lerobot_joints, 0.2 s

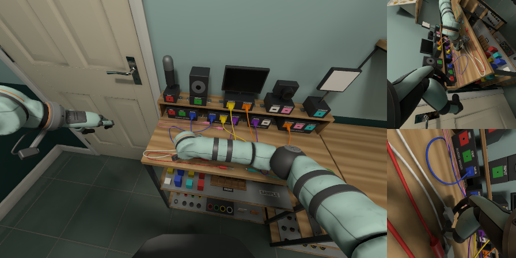R joints 65 19 -71 90 66 -131 116, 498 -47 825, -2 -44 -90, 100 -3 0, 7, tips 15 26 90, 15 54 91, 6 37 54. L joints 66 106 -61 131 105 -39 -21, 437 292 1027, 40 16 -90, -37 93 0, 15, tips 14 -20 90, 14 -59 92, 5 -37 62. Torso joints 242. Base. Head 0 41. Camera 142 2 1365, 66 0 -75, 0 -100 0
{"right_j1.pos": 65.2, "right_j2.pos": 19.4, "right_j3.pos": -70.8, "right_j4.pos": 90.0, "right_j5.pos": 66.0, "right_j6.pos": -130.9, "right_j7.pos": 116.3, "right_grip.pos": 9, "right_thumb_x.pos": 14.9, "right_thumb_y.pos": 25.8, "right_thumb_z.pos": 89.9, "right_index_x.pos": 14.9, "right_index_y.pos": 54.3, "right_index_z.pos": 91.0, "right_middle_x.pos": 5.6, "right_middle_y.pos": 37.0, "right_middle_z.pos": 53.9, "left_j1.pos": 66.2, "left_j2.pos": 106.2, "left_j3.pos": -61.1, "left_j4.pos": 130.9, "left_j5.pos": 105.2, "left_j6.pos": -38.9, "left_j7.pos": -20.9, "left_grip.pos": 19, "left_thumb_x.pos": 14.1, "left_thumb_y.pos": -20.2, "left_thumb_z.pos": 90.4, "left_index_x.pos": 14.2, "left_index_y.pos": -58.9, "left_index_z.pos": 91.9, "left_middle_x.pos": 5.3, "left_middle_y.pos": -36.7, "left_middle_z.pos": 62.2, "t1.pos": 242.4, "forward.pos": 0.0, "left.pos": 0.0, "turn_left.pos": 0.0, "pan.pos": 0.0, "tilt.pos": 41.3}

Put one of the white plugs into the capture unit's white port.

{"right_j1.pos": 65.7, "right_j2.pos": 21.8, "right_j3.pos": -67.7, "right_j4.pos": 95.0, "right_j5.pos": 70.5, "right_j6.pos": -136.5, "right_j7.pos": 117.2, "right_grip.pos": 0, "right_thumb_x.pos": 15.9, "right_thumb_y.pos": 38.9, "right_thumb_z.pos": 83.8, "right_index_x.pos": 17.4, "right_index_y.pos": 41.4, "right_index_z.pos": 84.9, "right_middle_x.pos": 5.6, "right_middle_y.pos": 37.7, "right_middle_z.pos": 53.8, "left_j1.pos": 66.3, "left_j2.pos": 106.3, "left_j3.pos": -61.0, "left_j4.pos": 131.0, "left_j5.pos": 105.1, "left_j6.pos": -38.9, "left_j7.pos": -20.8, "left_grip.pos": 19, "left_thumb_x.pos": 14.1, "left_thumb_y.pos": -20.0, "left_thumb_z.pos": 90.4, "left_index_x.pos": 14.1, "left_index_y.pos": -59.0, "left_index_z.pos": 91.8, "left_middle_x.pos": 5.4, "left_middle_y.pos": -36.9, "left_middle_z.pos": 62.0, "t1.pos": 242.5, "forward.pos": 0.2, "left.pos": -0.1, "turn_left.pos": 0.0, "pan.pos": 0.0, "tilt.pos": 41.3}
